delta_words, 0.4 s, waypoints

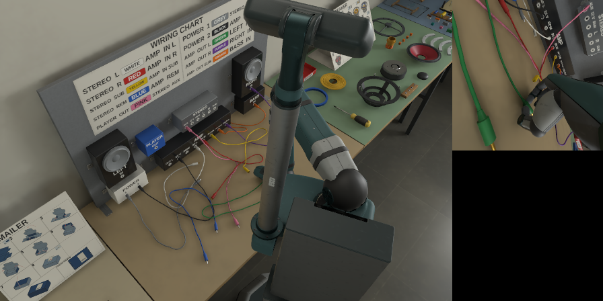R 163 1327 939, 24 93 28, -76 0 66, 2, tips 18 34 106, 18 57 107, 6 44 69. Base. Camera 1326, 0 77 64, 100 0 0

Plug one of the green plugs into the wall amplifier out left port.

R right 1 down 1 away 2 tipaway 7 ccw 8 tipright 5 close 2t500500499i500499500m500500501 B500500500
